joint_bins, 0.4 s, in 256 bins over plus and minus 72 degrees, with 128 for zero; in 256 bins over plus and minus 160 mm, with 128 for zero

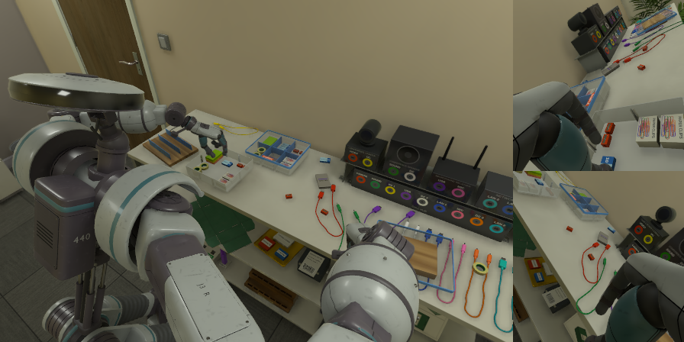R joints 86 122 -77 125 120 -37 -41, 392 -567 164, 1 -1 -100, 87 50 0, 19, tips 21 31 153, 23 86 155, 9 55 93. L joints 85 65 -68 120 80 -41 -7, 637 157 92, 10 -18 -98, -54 82 -21, 17, tips 22 -32 153, 23 -85 154, 9 -54 92. Torso joints 432. Base. Camera -162 -666 943, 60 46 -65, 58 -82 -5

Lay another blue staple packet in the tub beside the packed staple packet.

128 128 128 128 128 128 128 40 128 128 128 128 128 128 128 128 128 128 124 134 123 83 100 198 26 127 128 128 128 128 128 128 128 128 127 128 128 128
